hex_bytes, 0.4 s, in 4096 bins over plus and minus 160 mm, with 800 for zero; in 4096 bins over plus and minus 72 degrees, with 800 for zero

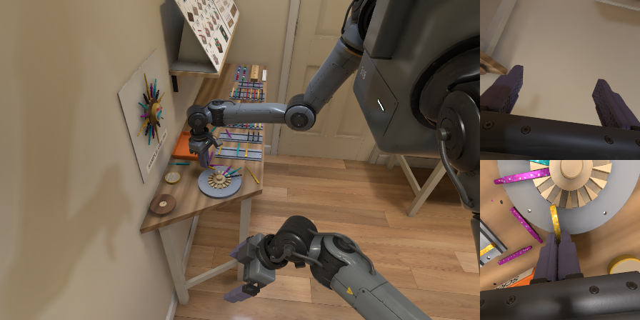R -118 749 816, 8 100 -5, -45 -1 -89, 6. L 5 638 310, -56 83 5, -9 0 -100, 94. Base. Camera 794, 2 67 75, 100 -3 0

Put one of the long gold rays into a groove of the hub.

7A6A9C82684E8115F0FFF800800800800800800000800800800
